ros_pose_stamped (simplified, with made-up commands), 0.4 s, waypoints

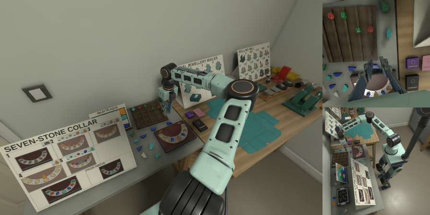R 531 -242 933, 1 1 -100, 11 -99 0, 26. Base. Head -29 43. Camera -8 95 1556, 64 -35 -68, -48 -88 0
pose: {position: {x: 0.5313, y: -0.2422, z: 0.9326}, orientation: {x: -0.998, y: -0.056, z: -0.004, w: 0.002}}
gripper: {position: 0.0264}
base: {forward: 0.0000, left: 0.0000, turn_left: 0.000}
head: {pan: -0.501, tilt: 0.752}

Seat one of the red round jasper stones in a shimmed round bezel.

pose: {position: {x: 0.6234, y: -0.2390, z: 0.9242}, orientation: {x: -0.999, y: 0.038, z: -0.003, w: -0.001}}
base: {forward: -0.0001, left: 0.0000, turn_left: 0.000}
